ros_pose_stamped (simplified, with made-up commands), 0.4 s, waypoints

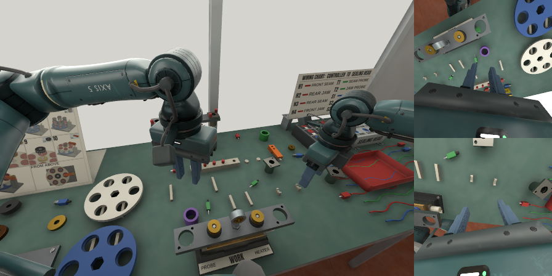R 469 -199 126, 1 1 -100, 73 -68 0, 64. L 334 109 208, 0 -1 -100, 16 99 -1, 27. Base. Camera 114 19 483, 78 17 -60, 22 -98 0
right_pose: {position: {x: 0.4690, y: -0.1992, z: 0.1260}, orientation: {x: -0.916, y: -0.401, z: -0.004, w: 0.001}}
right_gripper: {position: 0.0638}
left_pose: {position: {x: 0.3340, y: 0.1093, z: 0.2082}, orientation: {x: 0.080, y: 0.997, z: -0.004, w: 0.000}}
left_gripper: {position: 0.0272}
base: {forward: 0.0000, left: 0.0000, turn_left: 0.000}

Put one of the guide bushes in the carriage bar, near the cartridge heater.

right_pose: {position: {x: 0.5116, y: -0.1674, z: 0.1121}, orientation: {x: -0.790, y: -0.613, z: -0.005, w: -0.001}}
left_pose: {position: {x: 0.3492, y: 0.1641, z: 0.1845}, orientation: {x: -0.163, y: 0.987, z: -0.002, w: 0.000}}
base: {forward: -0.0002, left: -0.0001, turn_left: 0.000}
